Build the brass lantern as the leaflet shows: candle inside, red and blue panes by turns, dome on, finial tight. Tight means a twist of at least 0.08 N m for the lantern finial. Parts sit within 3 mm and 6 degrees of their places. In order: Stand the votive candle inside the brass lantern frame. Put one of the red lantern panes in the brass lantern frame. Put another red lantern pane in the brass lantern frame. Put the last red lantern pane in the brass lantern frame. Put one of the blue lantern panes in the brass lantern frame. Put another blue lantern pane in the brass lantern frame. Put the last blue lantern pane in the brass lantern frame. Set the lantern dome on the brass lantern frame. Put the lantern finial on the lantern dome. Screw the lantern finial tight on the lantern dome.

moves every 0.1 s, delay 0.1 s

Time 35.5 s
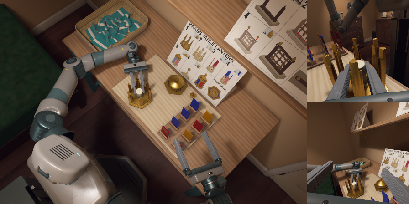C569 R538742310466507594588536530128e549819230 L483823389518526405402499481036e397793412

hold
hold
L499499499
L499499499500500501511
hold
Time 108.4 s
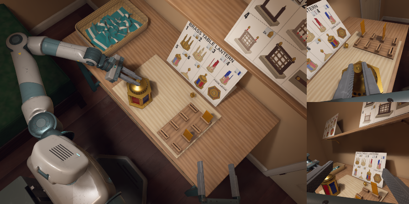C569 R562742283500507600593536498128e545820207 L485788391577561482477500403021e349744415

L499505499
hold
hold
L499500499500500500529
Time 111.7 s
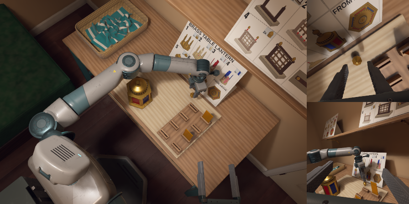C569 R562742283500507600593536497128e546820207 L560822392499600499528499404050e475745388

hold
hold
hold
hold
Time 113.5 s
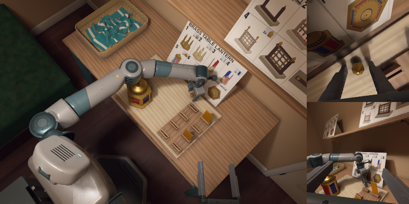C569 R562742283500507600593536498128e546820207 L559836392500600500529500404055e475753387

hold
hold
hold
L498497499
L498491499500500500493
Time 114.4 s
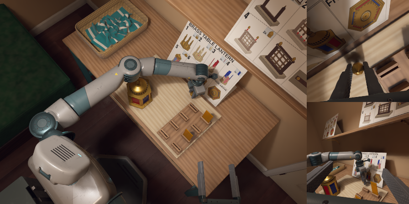C569 R562742283500507600593536498128e546820207 L557829392500600501530500405029e472748391

L456464499499489501500
L448464499499486501500
L445463499499485500500
L443463498499484501500
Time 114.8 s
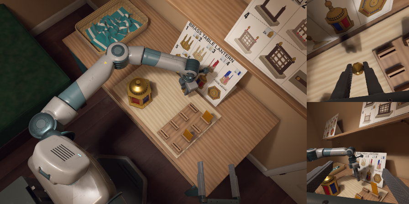C569 R562742283500507600593536498128e546820207 L542817392501600501543500410029e457739404

L443463498499482501500
L443463498499481501500e453474524
L444463499499481501500
L443463499499482501500
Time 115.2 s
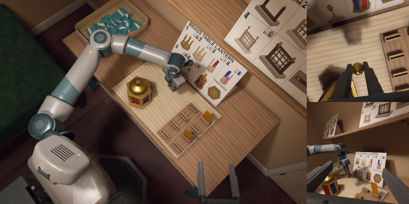C569 R562742283500507600593536498128e545820207 L520802392501600501564500423029e440730414

L443463499499482501500
L444463499499482501500
L444463499499482501500
L445464499499483501500
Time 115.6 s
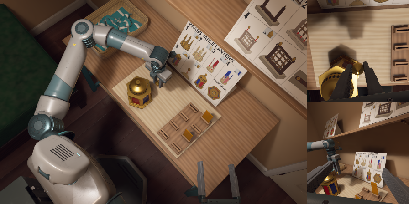C569 R562742283500507600593536498128e545820207 L501790392501600500579500438029e423723419

L447465499499485501500
L453469498499488501500
L460475498500490501500
L470486498500493501500
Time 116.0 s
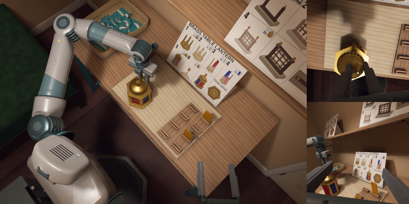C569 R562742283500507600593536498128e545820207 L487781391501600500586499449029e407718421

L480496499500495501500
L489502500
L495502500
hold
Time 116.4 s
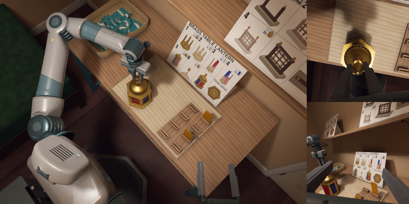C569 R562742283500507600593536498128e545820207 L482781391500600500588500453029e403718422

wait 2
L499500499e499498500
L499503499
L499505499
L498506499
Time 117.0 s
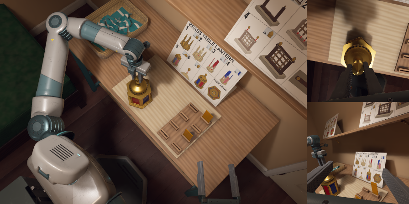C569 R562742283500507600593536498128e545820207 L482781391500600500588500453029e403718422

L499506499
L499506499
L499506499
L499506499
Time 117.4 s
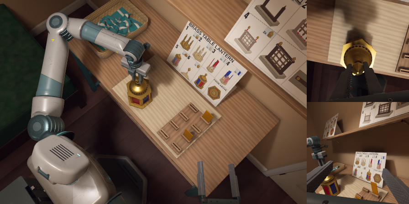C569 R562742283500507600593536498128e545820207 L482784391500600500588500453029e403719422

hold
L499499499
hold
hold
hold
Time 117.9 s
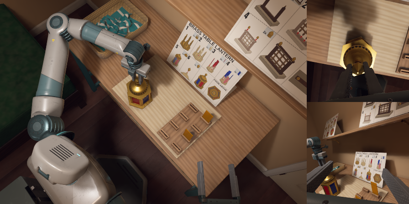C569 R562742283500507600593536498128e545820207 L482784391500600500588500453029e403719422

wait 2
L499499499500522500500
L499499499500544500500
L499499499499561500500
L499499499499564500500e500508502
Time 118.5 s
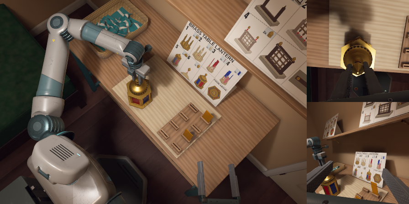C569 R562742283500507600593536498128e545820207 L482784391500600500570500428029e403721422

L498499499499565500500
L499499499500565500500
L499499499500566500500
L499499499500566500500e502507501
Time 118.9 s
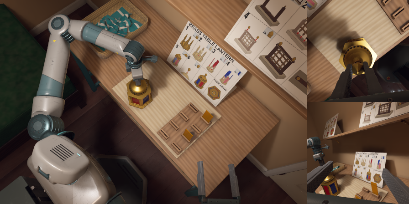C569 R562742283500507600593536498128e545820207 L482784391500600500490500401029e404724423

L499499499499566500500
L499499499500565500500
L499499499500565500500
L499499499500566500500e502507501
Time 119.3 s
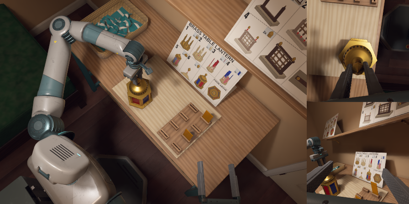C569 R562742283500507600593536498128e546820207 L482784391500600500429500429029e404726423

L499499499499566500500
L499499499499566500500
L498499499500565500500
L498499499500565500500e504506500
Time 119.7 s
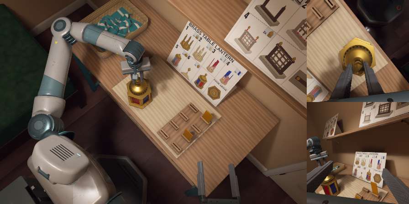C569 R562742283500507600593536498128e545820207 L482784391500600500401500510029e404729424

L498500499500565500500
L499500499500566500500
L499500499500566500500e504505500
L499500499500566500500
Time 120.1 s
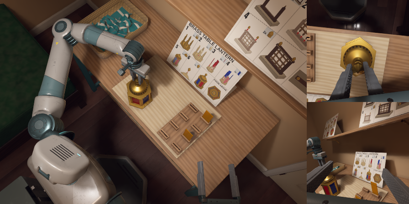C569 R562742283500507600593536498128e545820207 L482784391500600500429500571029e405731424

L499500499500566500500
L499500499500562500500
L499500499500544500500
hold
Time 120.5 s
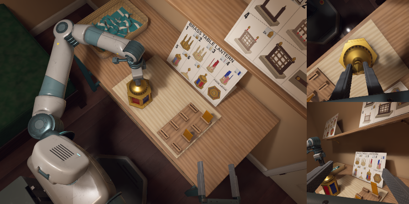C569 R562742283500507600593536498128e545820207 L482785391500600500498500600029e406733424

hold
L498499499
hold
L498499499500500500512
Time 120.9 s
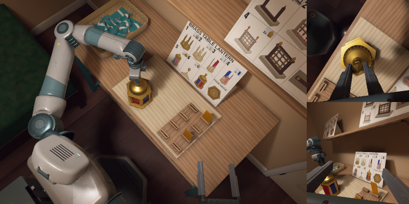C569 R562742283500507600593536498128e545820207 L482785391500600500509500600029e406733424

hold
hold
hold
L499500500500497500500
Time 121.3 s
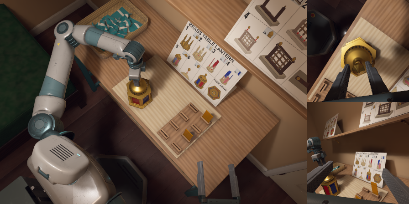C569 R562742283500507600593536498128e545820207 L482785391500600500509500600041e406733424

L499500500500478500500e499496500
L499499500500457500500
L499498500500441499500
L499499499500436500500
